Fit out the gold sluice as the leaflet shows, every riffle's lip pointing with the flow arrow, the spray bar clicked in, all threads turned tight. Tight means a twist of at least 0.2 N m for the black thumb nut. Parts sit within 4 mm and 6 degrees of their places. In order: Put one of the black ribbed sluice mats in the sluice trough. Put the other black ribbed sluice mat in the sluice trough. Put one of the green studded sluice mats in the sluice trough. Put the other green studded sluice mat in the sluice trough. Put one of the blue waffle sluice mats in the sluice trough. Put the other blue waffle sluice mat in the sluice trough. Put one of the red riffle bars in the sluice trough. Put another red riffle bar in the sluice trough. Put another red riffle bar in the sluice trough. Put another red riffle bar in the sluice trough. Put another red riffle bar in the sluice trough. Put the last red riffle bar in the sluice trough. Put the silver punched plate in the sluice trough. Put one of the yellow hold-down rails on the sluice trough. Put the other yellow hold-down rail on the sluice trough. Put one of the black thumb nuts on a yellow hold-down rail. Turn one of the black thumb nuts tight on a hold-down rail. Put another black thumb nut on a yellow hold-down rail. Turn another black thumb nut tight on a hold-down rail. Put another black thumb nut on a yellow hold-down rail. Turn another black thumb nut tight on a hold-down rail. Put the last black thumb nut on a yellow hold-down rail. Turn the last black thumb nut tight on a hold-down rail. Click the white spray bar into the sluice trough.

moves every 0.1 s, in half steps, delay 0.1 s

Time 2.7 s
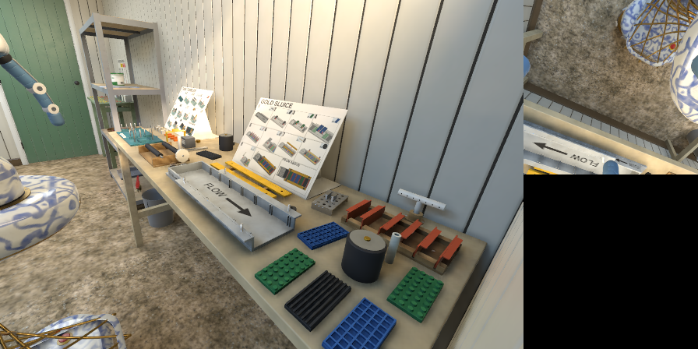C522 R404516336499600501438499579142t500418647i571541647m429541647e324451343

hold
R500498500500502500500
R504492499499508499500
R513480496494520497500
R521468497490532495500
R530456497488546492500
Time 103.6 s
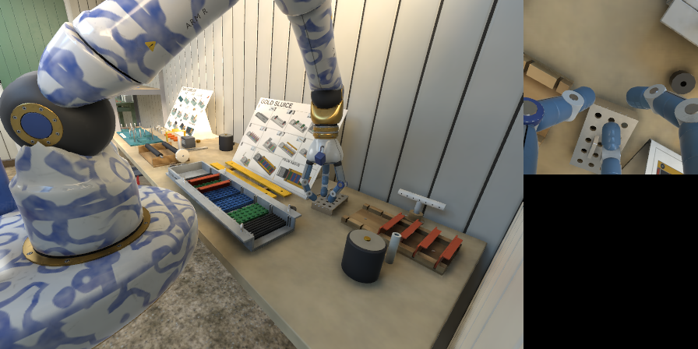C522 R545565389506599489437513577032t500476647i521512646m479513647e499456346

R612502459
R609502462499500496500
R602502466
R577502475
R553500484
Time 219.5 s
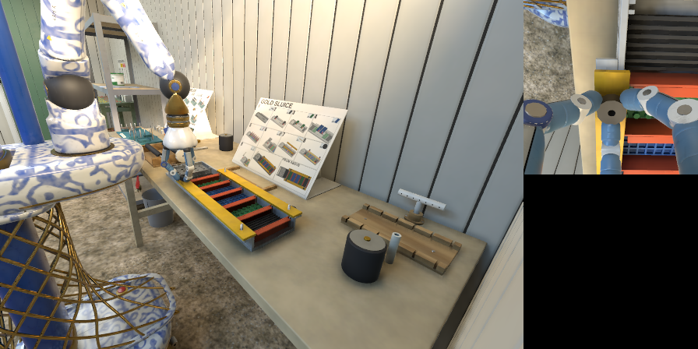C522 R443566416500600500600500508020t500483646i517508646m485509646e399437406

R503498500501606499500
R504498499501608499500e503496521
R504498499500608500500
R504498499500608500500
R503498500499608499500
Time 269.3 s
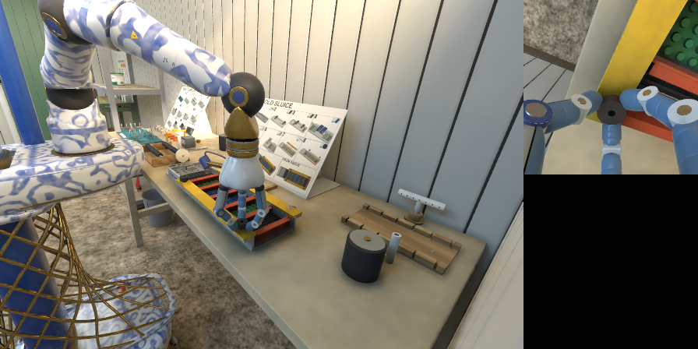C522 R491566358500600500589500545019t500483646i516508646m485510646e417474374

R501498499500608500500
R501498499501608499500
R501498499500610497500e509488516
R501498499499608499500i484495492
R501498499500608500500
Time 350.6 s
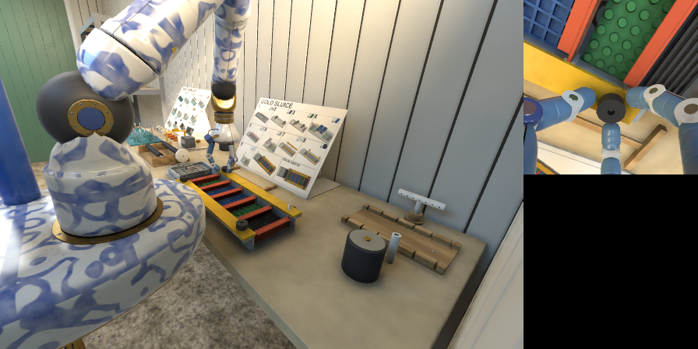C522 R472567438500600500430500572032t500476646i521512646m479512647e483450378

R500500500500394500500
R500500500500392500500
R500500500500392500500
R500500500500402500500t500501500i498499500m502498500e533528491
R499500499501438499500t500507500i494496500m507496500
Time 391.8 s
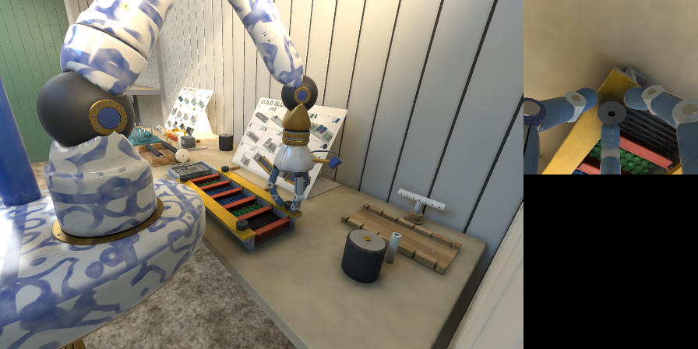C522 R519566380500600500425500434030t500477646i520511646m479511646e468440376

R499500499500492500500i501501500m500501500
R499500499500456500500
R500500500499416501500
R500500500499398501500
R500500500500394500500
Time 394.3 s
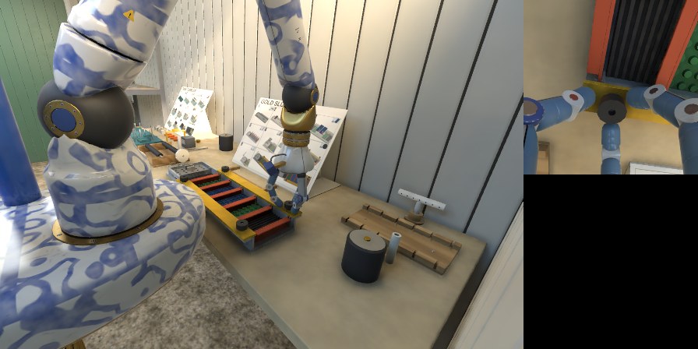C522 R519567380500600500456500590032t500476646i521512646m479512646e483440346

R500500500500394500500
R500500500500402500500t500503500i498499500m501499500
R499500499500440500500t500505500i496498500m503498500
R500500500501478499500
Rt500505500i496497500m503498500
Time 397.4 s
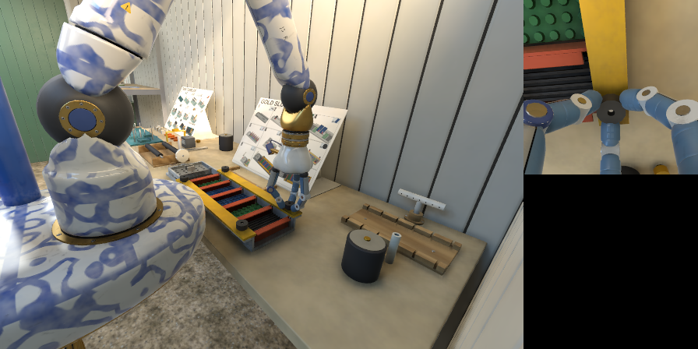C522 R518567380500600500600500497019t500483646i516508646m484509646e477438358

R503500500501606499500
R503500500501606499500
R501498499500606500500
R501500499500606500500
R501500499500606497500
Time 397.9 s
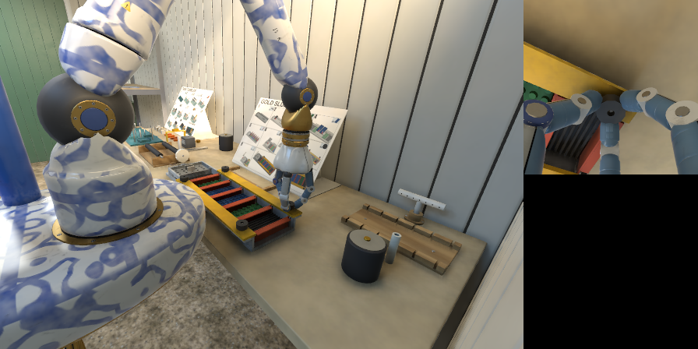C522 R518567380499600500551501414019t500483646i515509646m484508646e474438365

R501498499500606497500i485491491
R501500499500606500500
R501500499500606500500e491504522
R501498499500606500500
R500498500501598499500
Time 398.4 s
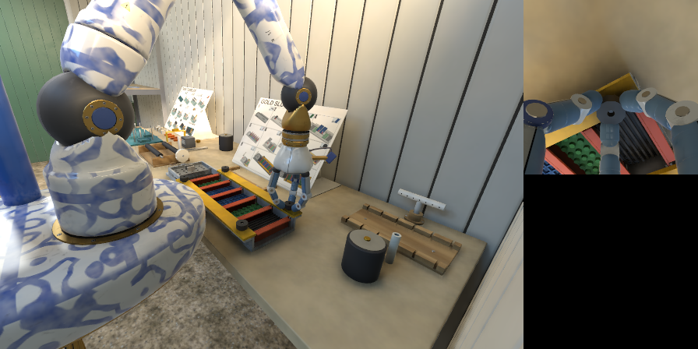C522 R518567380500600500455500411019t500483646i515509646m483508646e470439372

R500498500501562499500
R500498500500522500500
Rt500511495i487492493m513493494
Rt500509496i490494495m510494495
Rt500507497i492495496m508495496
Rt500502499i497498499m503498499
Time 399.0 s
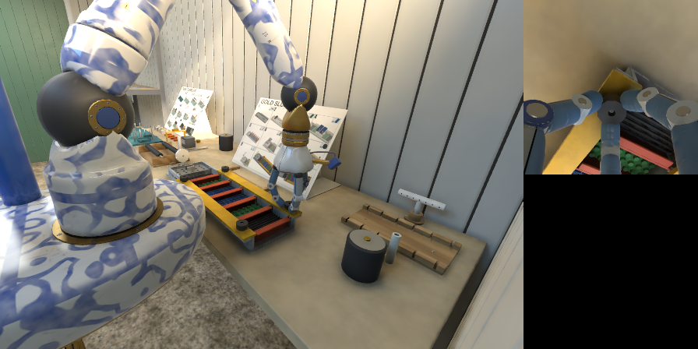C522 R518567380500600500425500434020t500483646i516510647m483509646e468440375

Rt500499500i500500499m499500500
Rt500499500i501500500m499500500
Rt500498500i501501500m499501500
Rt500498500i502501500m498501500
Rt500495500i503502500m496502500
hold
Ri502501500m499501500
hold
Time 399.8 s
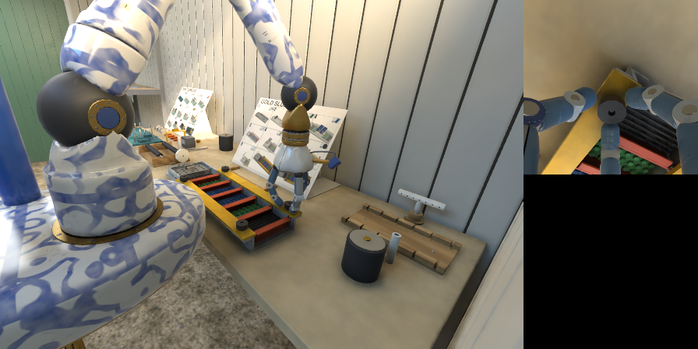C522 R518567380500600500425500434031t500476647i520512647m479512647e468440375

R500500500500494500500
R501500499500456500500
R501500499499414501500
R500500500499396501500
R500500500500394500500
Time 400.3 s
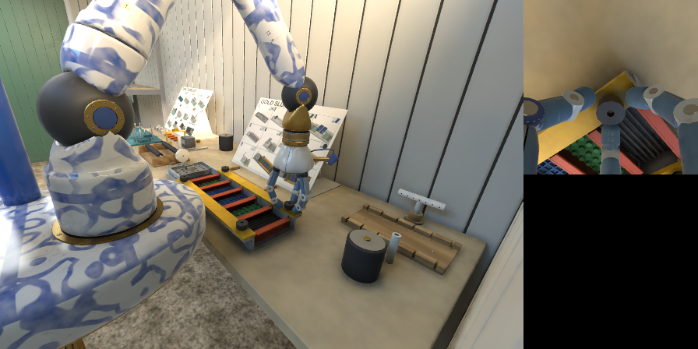C522 R518567380499600500460500408032t500476647i521512647m479512646e470440373

R500500500500394500500
R499500499500392500500
R500500500500392500500
R500498500500394500500
R500498500499394501500
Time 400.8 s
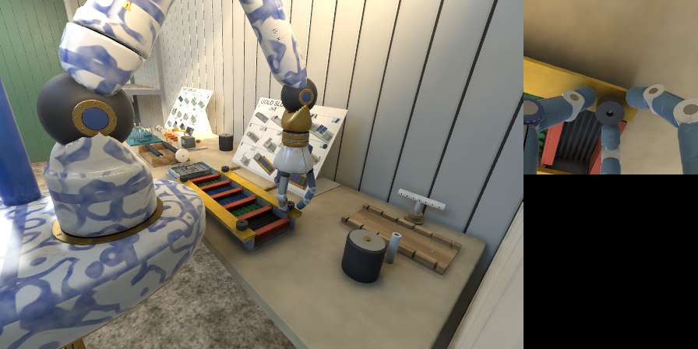C522 R518567380500600500556500417032t500476647i521512647m479512646e473438366

R500500500499392501500
R501500499500392500500
R501500499500394500500
R499500499499394501500
R499500501499394501500
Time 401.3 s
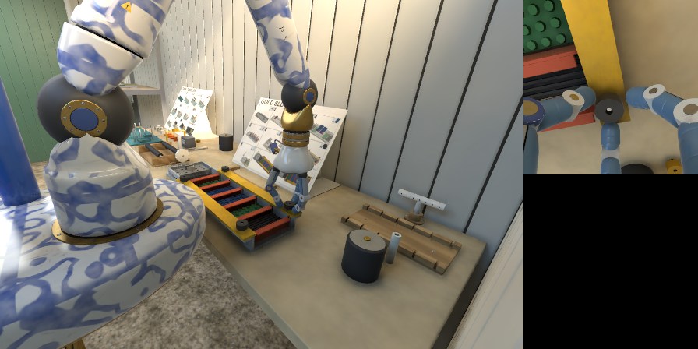C522 R519567380500600500600500505032t500476647i521512647m479512646e477438359

R500500500500394500500
R500500500500392500500
R500500500500392500500
R500500500500394500500
R500500500500394500500
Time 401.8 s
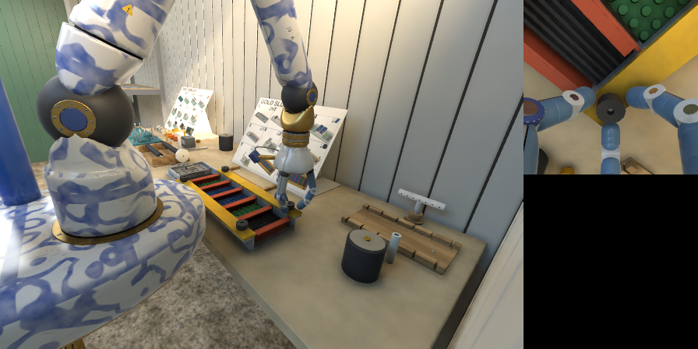C522 R518567380500600500549500587032t500476647i521512647m479512646e480438353

R500498500500394500500
R500498500499394499500
R499500499499394499500
R499500499499394501500
R501500499499392501500e521512464
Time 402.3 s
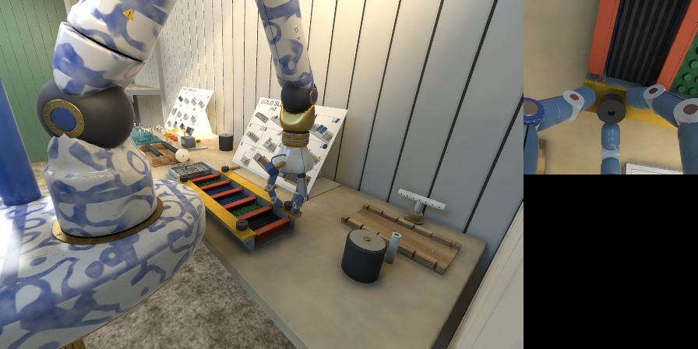C522 R518567380500600500452500588032t500476647i521512647m479512646e483439346

R500500500500394500500
R500500500501400499500t500503500i497498500m502499500
R500500500500438500500t500509500i492495500m507496500
R500500500500478500500t500503499i497498499m502499499
Rt500508497i489494495m511494496
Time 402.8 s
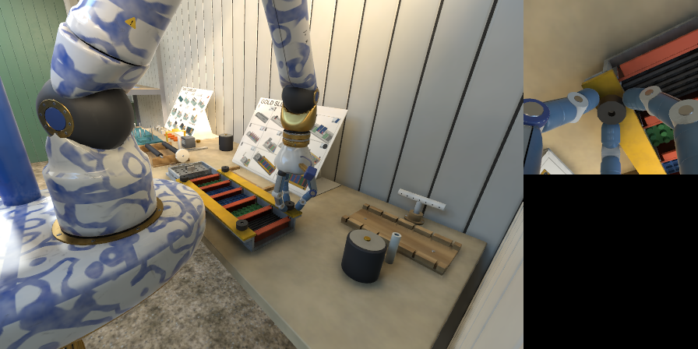C522 R519567380500600500404500528023t500481647i517510647m482510647e488442338

Rt500513493i482490489m518490490
Rt500518491i477487485m523487486
Rt500514493i481489488m519489489
Rt500511495i485491492m515491492
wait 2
R500498500500544500500
R500498500500590500500
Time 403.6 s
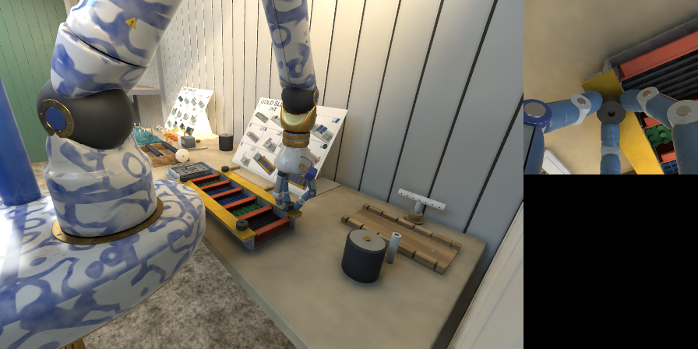C522 R518567380500600500405500532019t500483646i516509646m484509646e488442338

R500498500500604500500t500512494i483491490m516490490
R500500500500604500500t500514493i480490489m518489489
R500498500500606500500t500516492i478489487m520488487
R501498501500606500500i477488486m521487487
R501498501500604500500
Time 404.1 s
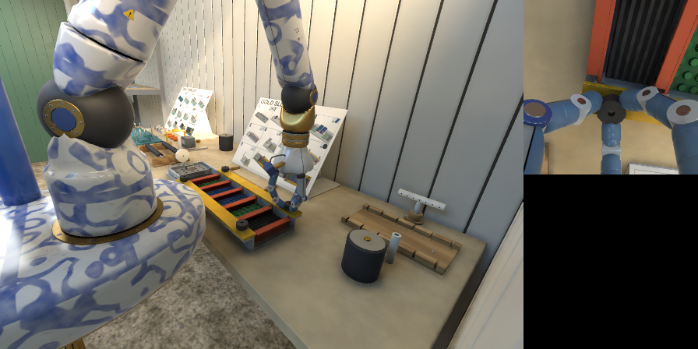C522 R518567380500600500474500597019t500483646i516508646m485509645e483439346

R501498501500604500500t500516491
R500498500501606501500
R500498500501606499500
R501498501501604499500
R501498501500604500500
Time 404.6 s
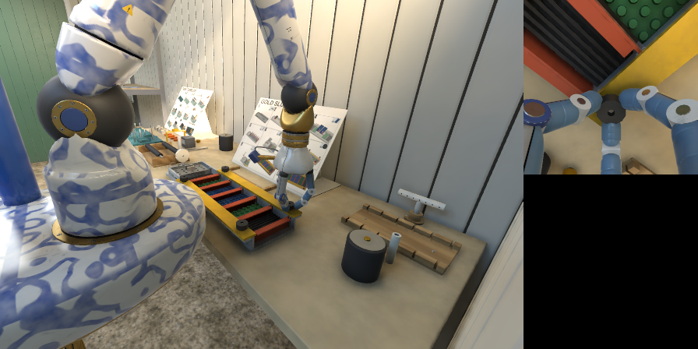C522 R518567380500600500567500574019t500483645i516508646m485509645e480438353

R503498500500604500500
R503498500500606500500t500517491i477490486m520487487
R500498500501606499500
R500498500501606499500
R500498500500604500500e491500517
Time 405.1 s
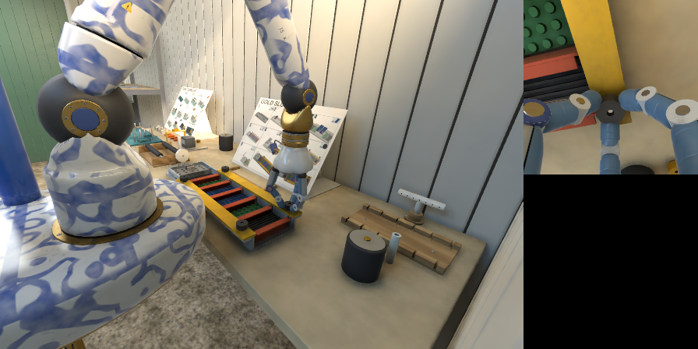C522 R518567380500600500599500484019t500482645i516508646m485508645e476438360

R503498500500604500500
R503498500501606499500
R500498500501602499500
R500498500500578500500
R500498500500552500500
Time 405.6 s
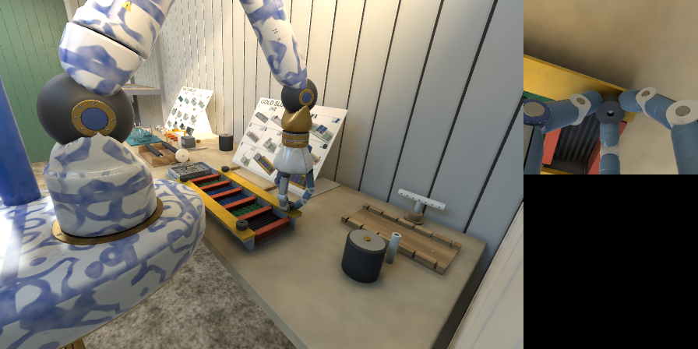C522 R518567380500600500543500410019t500482645i515508646m484508646e474438366

R501498499501536499500t500515493i481491489m518489489
R501498499499530499500t500512494i484493491m515490491
R501498501499524499500t500513494
R501498501500518500500t500515493i481492490m518489489
R501498499500516500500t500513494i484493491m516490490
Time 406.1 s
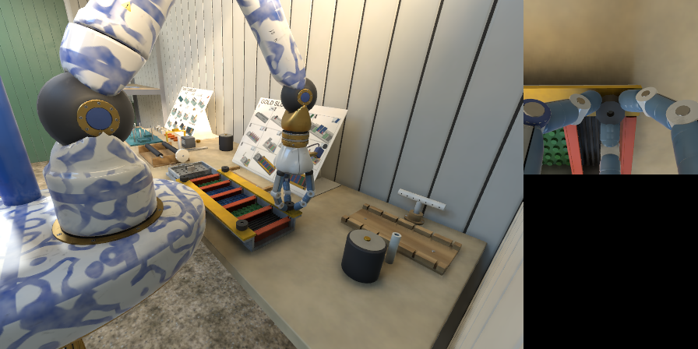C522 R518567380500600500514500401019t500482646i515508646m484509646e472439369

R501498499500514500500t500514493i482491490m518488489
R500498500500512500500t500516492i479490488m520487487
R501498499500512500500t500517491i478490487m521486486
R501498499500512500500
R500498500500512500500
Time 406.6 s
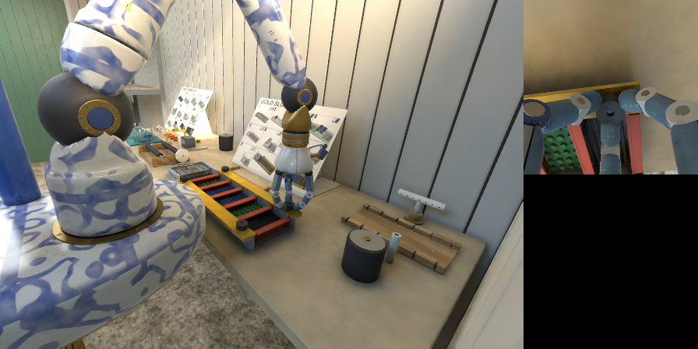C522 R518567380500600500501500400019t500482646i515508646m484509646e472439369

R500498500500510500500
R501498499500508500500
R501498499500510500500
R501498499501510499500
R501498499501510499500
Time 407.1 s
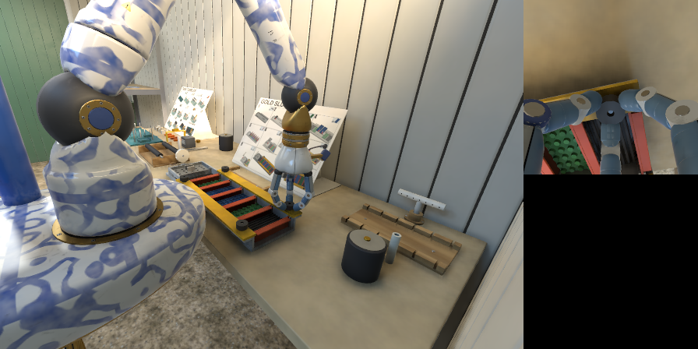C522 R518567380499600500491500400019t500483645i515508646m484509646e472439370

R500498500500510500500
R501498501499508499500
R501498499500508500500
R501498499500508500500
R501498499500506500500
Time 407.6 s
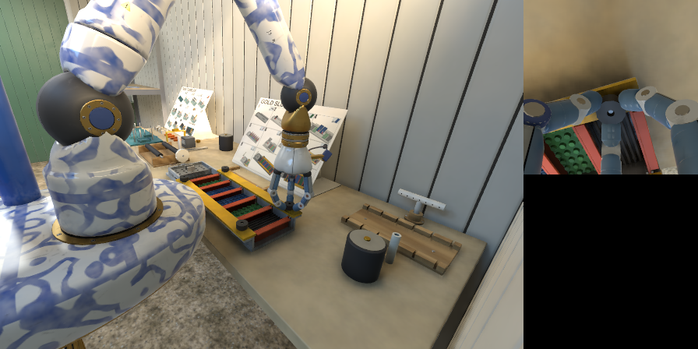C522 R518567380500600500484500401019t500483645i516507646m485509645e471439371

hold
R501498499500502500500
Ri477492486m520484486
hold
Rt500519490i475490484m522483484
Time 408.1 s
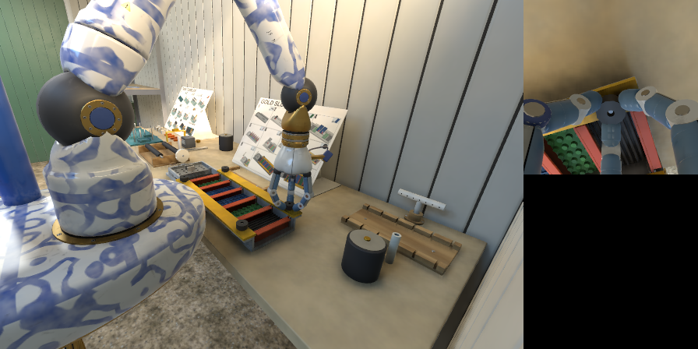C522 R518567380500600500481500402019t500483645i516508646m484509645e471439371

R500498500500506500500t500520489i473489483m524482482
R500498500500512500500t500521489
R500498500500514500500
R500498500500512500500
R500498500500512500500
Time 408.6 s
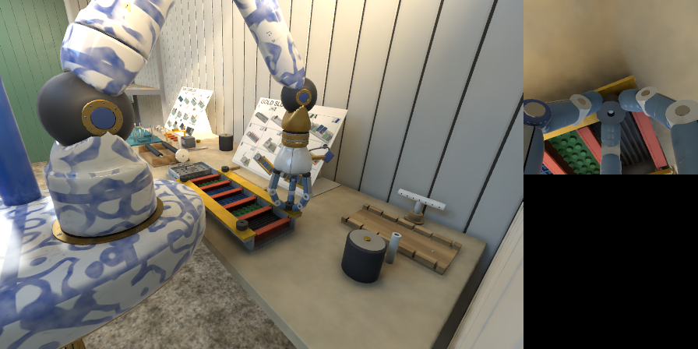C522 R518567380500600500474500403019t500483645i515508646m485509645e471439371

R500498500500512500500
R500498500500512500500
R500498500500510500500
R500498500500510500500
R500498500500510500500i472489482m524480482
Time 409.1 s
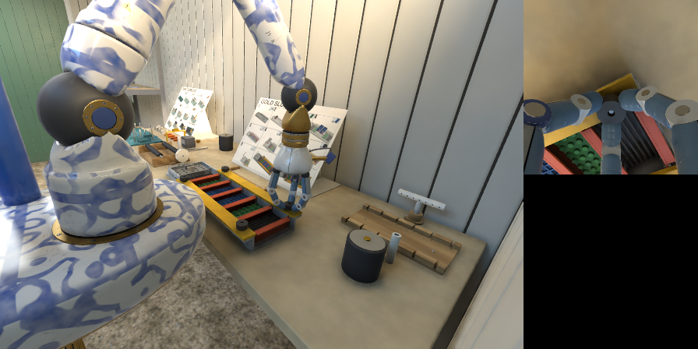C522 R518567380499600500465500406019t500483645i516508646m485510645e470439372

R500498500500510500500
R500498500500510500500
R500498500500512500500
R500498500501512499500
R500498500500510497500i471490482m523480482
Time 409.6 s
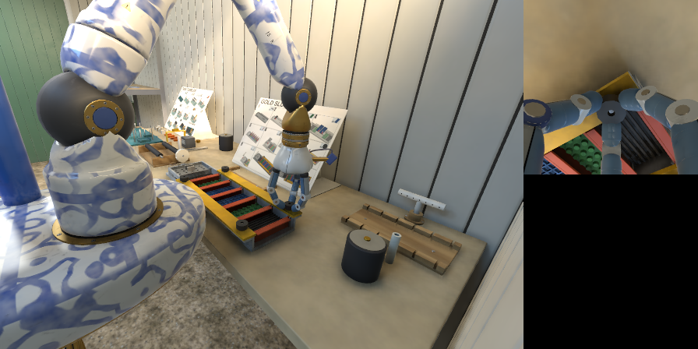C522 R518567380499600500457500410019t500483645i516507646m485510645e470440373

R500498500500510500500
R501498501500510500500
R501498501500510500500
R500498500500510500500t501520489i470491482m522479482
R500498500500510500500
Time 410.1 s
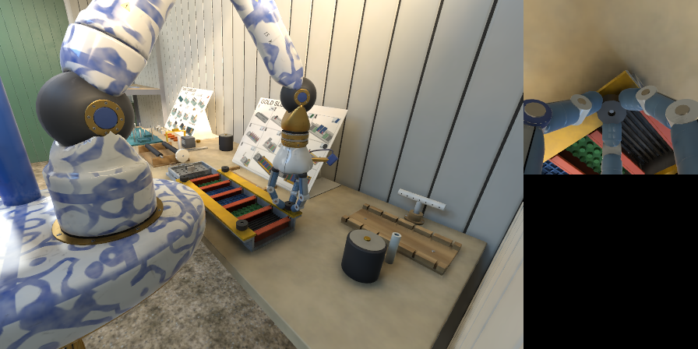C522 R518567380500600500449500414019t500483645i516507646m485510645e470440374

R500498500500508500500
R500498500500508500500
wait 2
Rt501515492i476493487m519486487
Rt500505498i491498497m506494497
Rt500499500i501500500m499500500
Rt500499500i501501500
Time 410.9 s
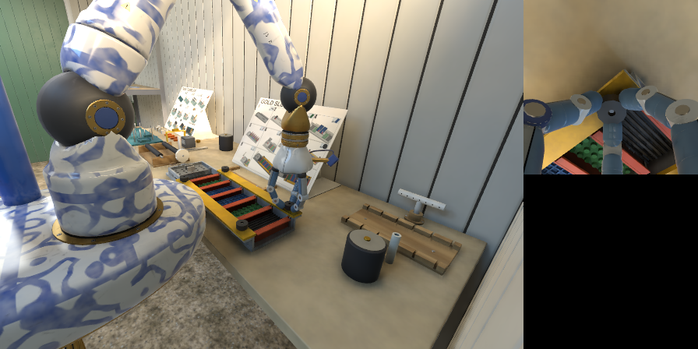C522 R518567380500600500445500416020t500483646i517508646m486511646e469440374

Rt500498500m498500500
Rt500498500i501501500m498500500
Rt500497499i502502499m497501499
hold
Rt500498500i502502500m498501500
Rt500498501i502502500m498500501
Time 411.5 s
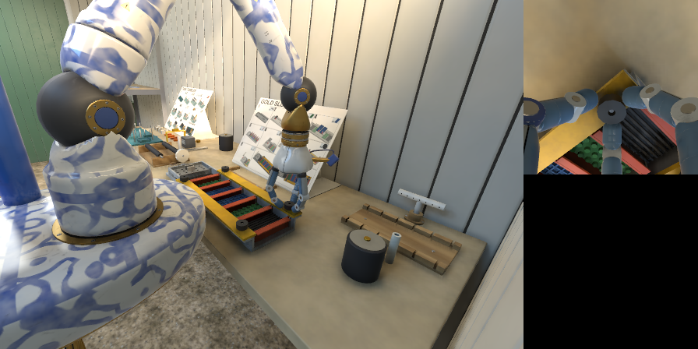C522 R518567380500600500445500417028t500478645i520510646m481512645e469440374

Rt500498501m498500501
Rt500498501i501502501m498500501
hold
Ri500501500
hold
R500496500t500497500i502501500m497501500
R504474502500494500500t500495500i504503500m495502500
R515452502499484501500m496502500
R551454505494458503500
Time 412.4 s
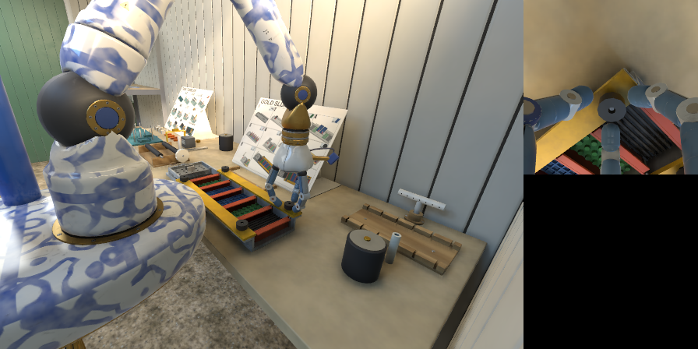C522 R519565381500600500446500416038t500473647i523513647m477513646e468439373

R586466510490430504500t500499500
R601482512487416504500
R601494512487412501500
R596500512489410497500
R590500512490410495500
